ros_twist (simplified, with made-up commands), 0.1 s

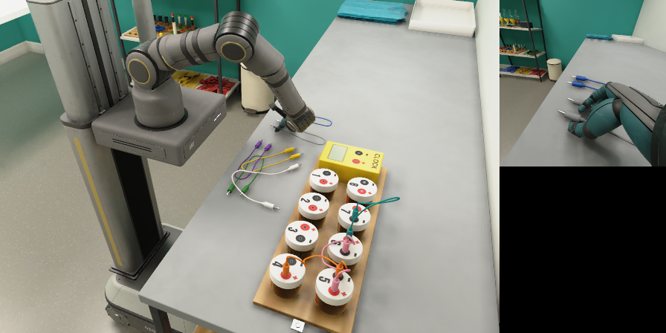R 329 265 12, -62 16 -77, 25 97 0, 13, tips 13 21 104, 13 57 105, 5 36 62. Base. Camera 658 -774 730, -30 71 -63, 92 38 -1

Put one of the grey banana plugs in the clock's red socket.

twist: {linear: {x: 0.000, y: 0.000, z: 0.000}, angular: {x: 0.00, y: 0.00, z: 0.00}}
gripper: {position: 0.013}
thumb: {thumb_x: 0.000, thumb_y: 0.000, thumb_z: 0.000}
index: {index_x: 0.000, index_y: 0.000, index_z: 0.000}
middle: {middle_x: 0.000, middle_y: 0.000, middle_z: 0.000}
cmd_vel: {linear: {x: 0.000, y: 0.000}, angular: {z: 0.00}}
